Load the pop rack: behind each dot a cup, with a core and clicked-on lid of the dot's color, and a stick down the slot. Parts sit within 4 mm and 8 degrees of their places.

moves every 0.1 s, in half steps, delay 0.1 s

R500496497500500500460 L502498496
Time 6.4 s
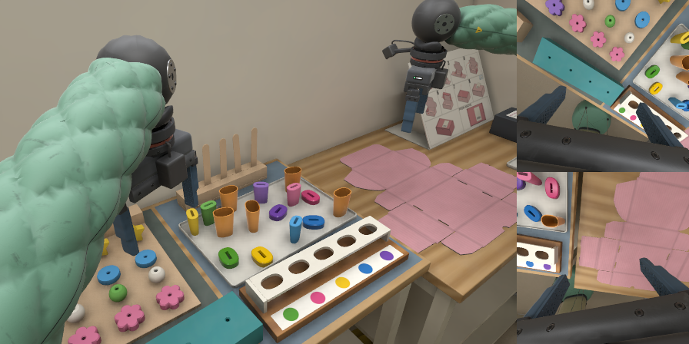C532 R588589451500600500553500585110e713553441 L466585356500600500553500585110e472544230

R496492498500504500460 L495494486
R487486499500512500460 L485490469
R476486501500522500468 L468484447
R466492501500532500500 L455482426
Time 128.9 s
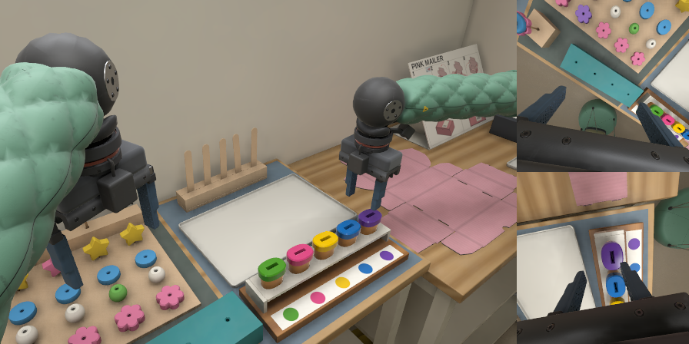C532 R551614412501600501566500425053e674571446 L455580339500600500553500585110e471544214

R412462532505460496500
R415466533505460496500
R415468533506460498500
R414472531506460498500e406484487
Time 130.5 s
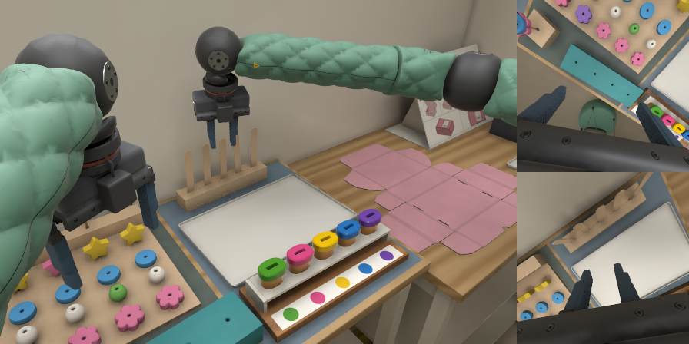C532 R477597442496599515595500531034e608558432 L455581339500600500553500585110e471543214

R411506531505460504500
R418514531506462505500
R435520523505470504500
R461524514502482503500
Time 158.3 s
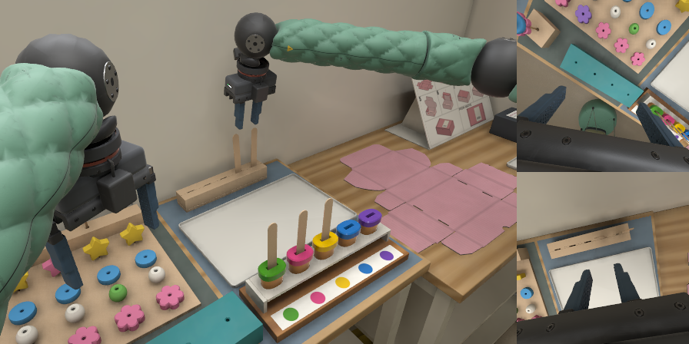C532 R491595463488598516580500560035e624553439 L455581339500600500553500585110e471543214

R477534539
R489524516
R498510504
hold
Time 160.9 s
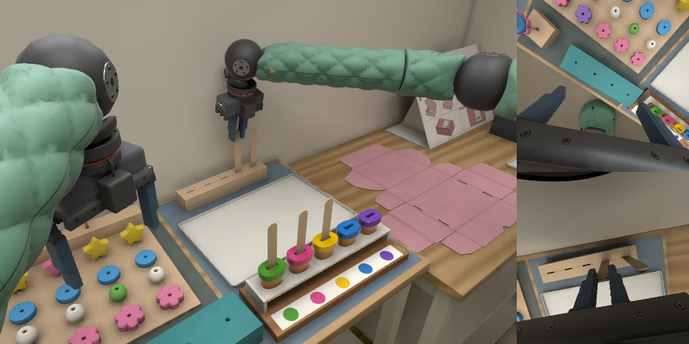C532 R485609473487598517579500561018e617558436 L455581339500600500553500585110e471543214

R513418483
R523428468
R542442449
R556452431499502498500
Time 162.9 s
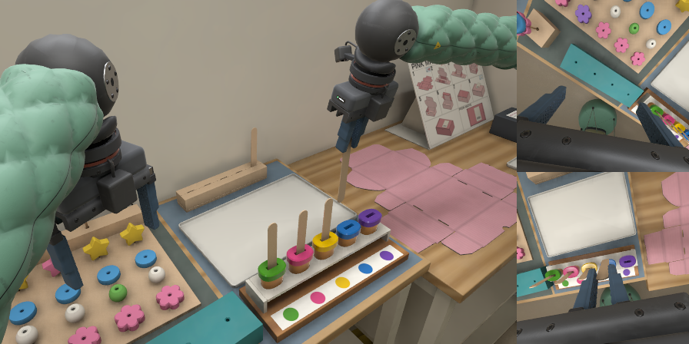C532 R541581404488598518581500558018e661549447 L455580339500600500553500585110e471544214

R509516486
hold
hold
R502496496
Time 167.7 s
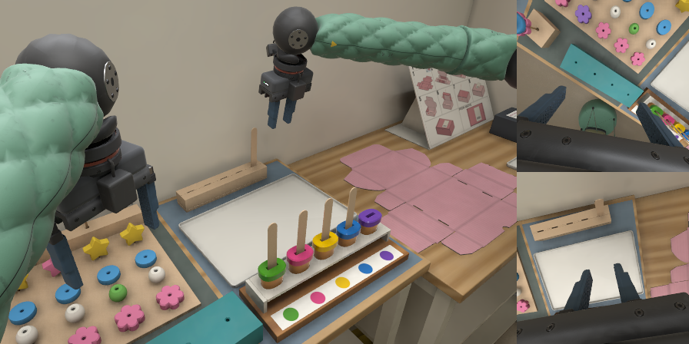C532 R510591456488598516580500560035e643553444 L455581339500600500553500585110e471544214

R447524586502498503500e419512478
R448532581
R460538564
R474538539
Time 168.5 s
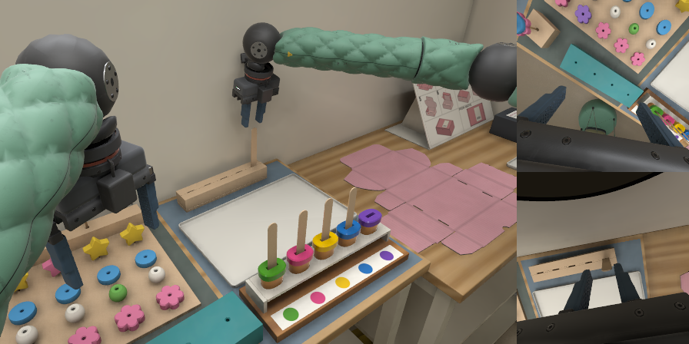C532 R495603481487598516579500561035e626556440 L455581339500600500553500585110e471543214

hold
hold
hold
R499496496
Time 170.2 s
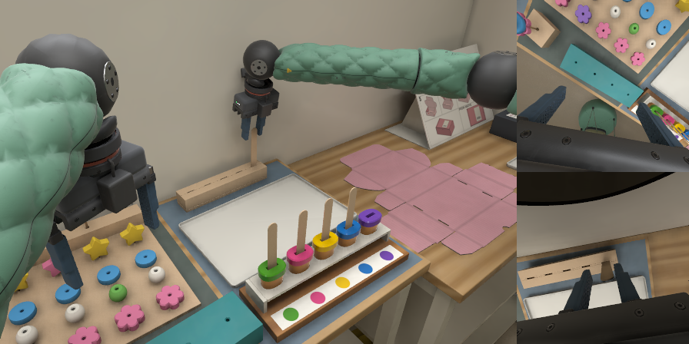C532 R494612481487598517579500561035e626560439 L455581339500600500553500585110e471543214

hold
hold
hold
hold
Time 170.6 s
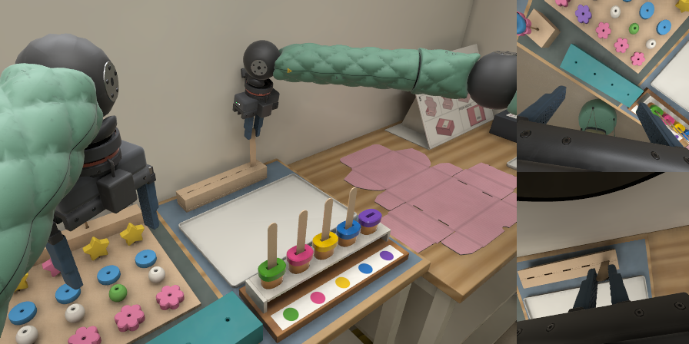C532 R495612481487598517579500561018e626560439 L455581339500600500553500585110e471543214

hold
R500492497500500500492
R500478497
R502458496
R502436496
R504420495
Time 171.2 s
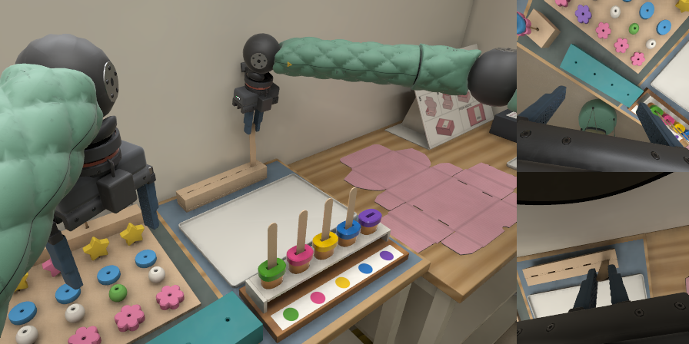C532 R495607481487598516579500561018e626558439 L455581339500600500553500585110e471543214

R513420483
R526430468
R545442450
R559450432
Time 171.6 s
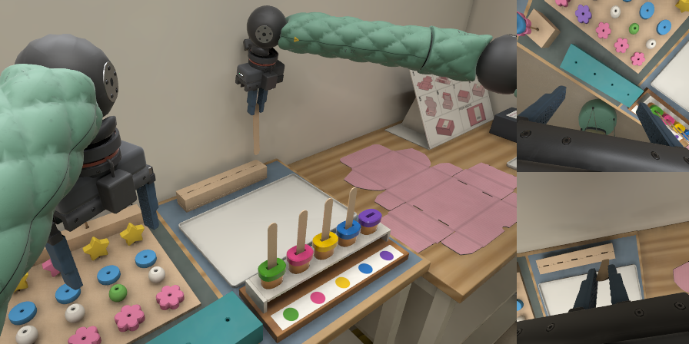C532 R498592477487598517579500561018e629552441 L455581339500600500553500585110e471543214

R567460423499502498500
R569464419
R569470419
R571474418
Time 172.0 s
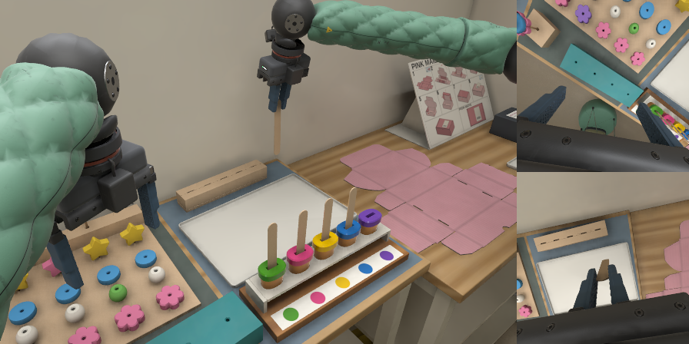C532 R512585462487598517580500560018e643550444 L455580339500600500553500585110e471543214

R573478417499502498500
R573482417
R570484416e541496505 Le500508517
R572486415500502500500
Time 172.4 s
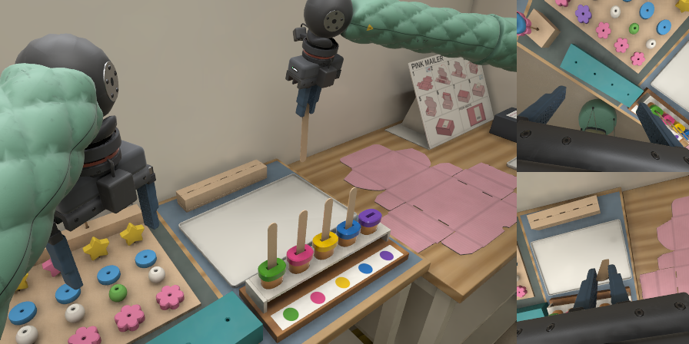C532 R527581445488598517580500559018e657550446 L455581339500600500553500585110e471543214

R573486417
R573490414
R572496415497502500500
R573502417
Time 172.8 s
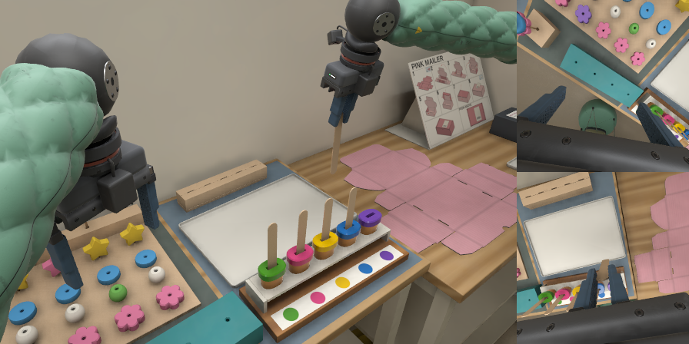C532 R542579428487598518581500559018e669548447 L455580339500600500553500585110e471544214

R569510419499502498500
R564518425e523502498
R547524446
R526524468
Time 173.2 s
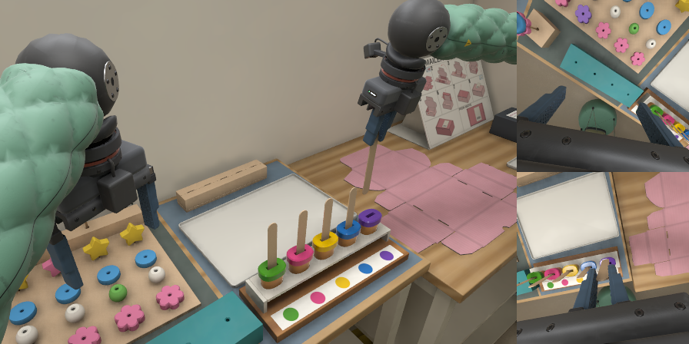C532 R556582412488598518582500557018e678549447 L455581339500600500553500585110e471544214

R509514486
R502506493
hold
hold
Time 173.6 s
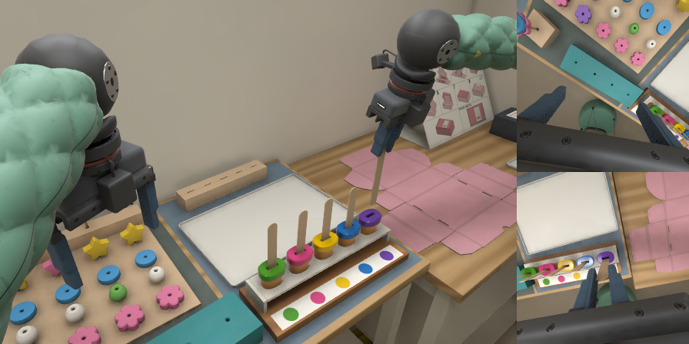C532 R558585410488598517582500557018e680550447 L455581339500600500553500585110e471544214

hold
hold
hold
R502496496
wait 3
R500518497500498500500
R500538497500496500500
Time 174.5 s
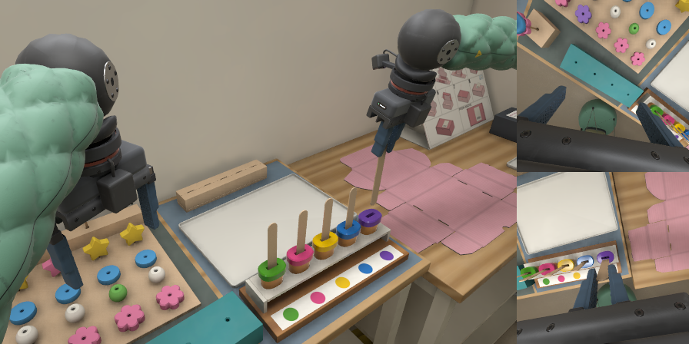C532 R558585410488598517582500557018e680550447 L455581339500600500553500585110e471544214

R500550497
R500546497
R500548497
R500550497
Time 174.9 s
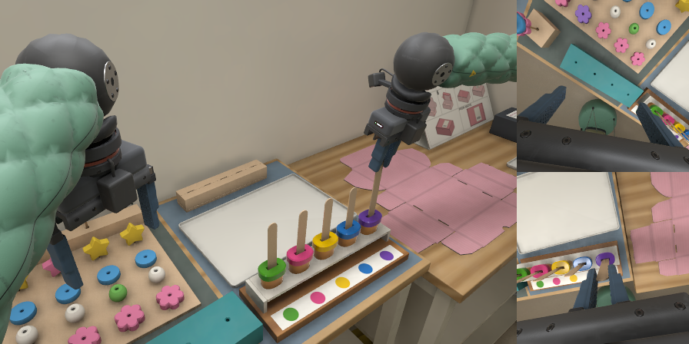C532 R558595410488598517581500559018e681554447 L455581339500600500553500585110e471544214

R500542497
R502530496
R500514497
R500502497
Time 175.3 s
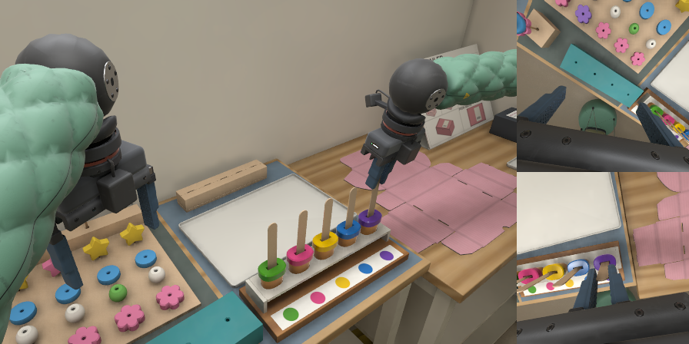C532 R558604410488598517581500559018e682557447 L455581339500600500553500585110e471544214

hold
hold
R502496496500500500517
hold
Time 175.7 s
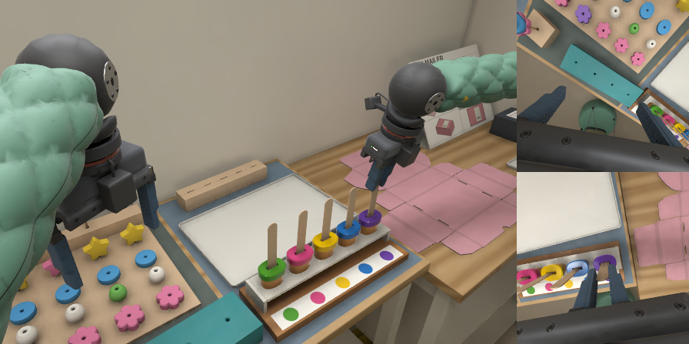C532 R558605410488598517581500559018e682557447 L455581339500600500553500585110e471544214

R500496497
hold
R500492497
R500476497
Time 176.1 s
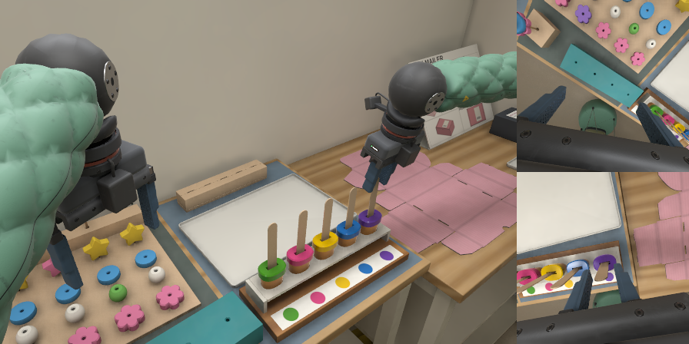C532 R558605410488598517581500559035e682557447 L455581339500600500553500585110e471544214

R499452496
R494424492498500497500e472474503
R487404485494500495540
R474392475488500491540
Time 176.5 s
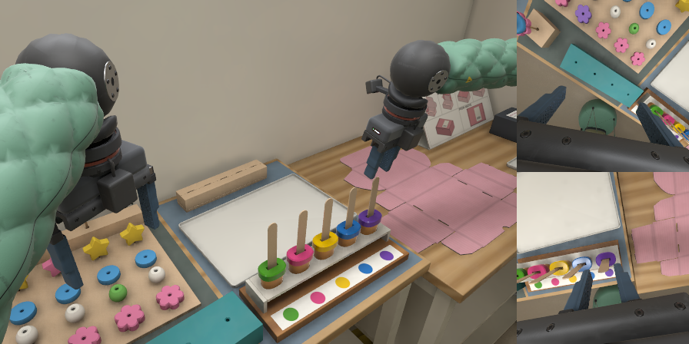C532 R557593409489598515581500559035e680554447 L455580339500600500553500585110e471544214

R468404467483500487540
R465430469483500487540
R474460475487500489535
R487482485494500495500
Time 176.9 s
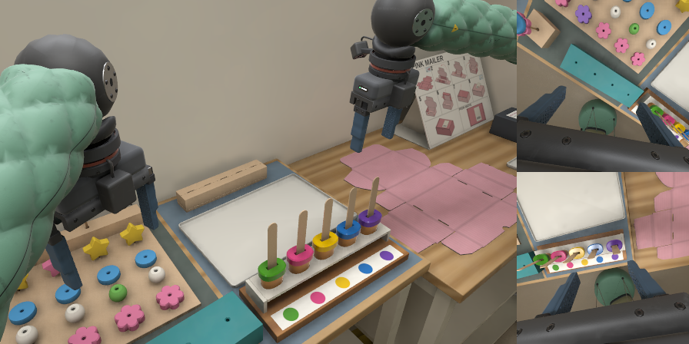C532 R550577404497600505581500559081e668548447 L455581339500600500553500585110e471544214

hold
hold
hold
hold
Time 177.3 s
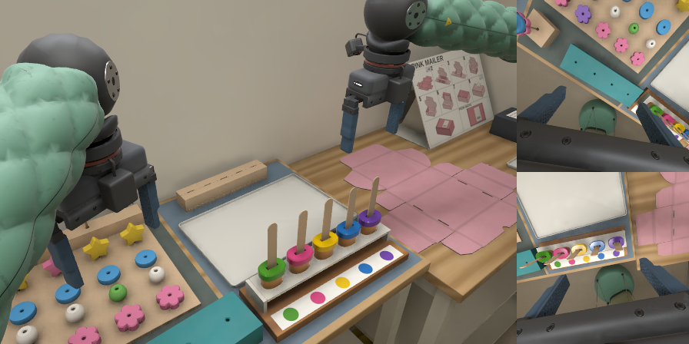C532 R549575403498600503581500559110e665547447 L455580339500600500553500585110e471544214

R499498496
hold
hold
hold
hold
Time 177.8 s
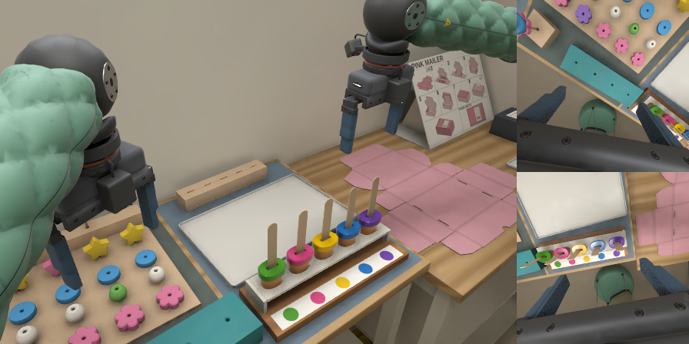C532 R549576403498600503581500559110e665547447 L455581339500600500553500585110e471544214

hold
hold
hold
hold
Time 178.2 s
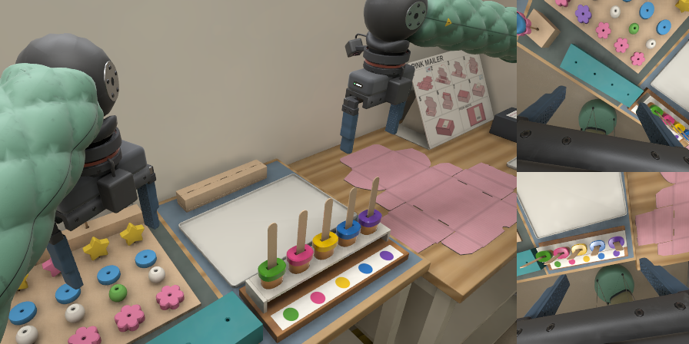C532 R549576403498600503581500559110e665547447 L455580339500600500553500585110e471544214

hold
hold
hold
hold
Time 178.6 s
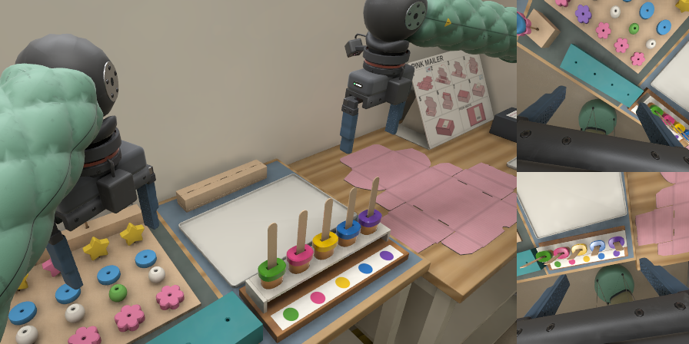C532 R549576403498600503581500559110e665547447 L455581339500600500553500585110e471544214

done
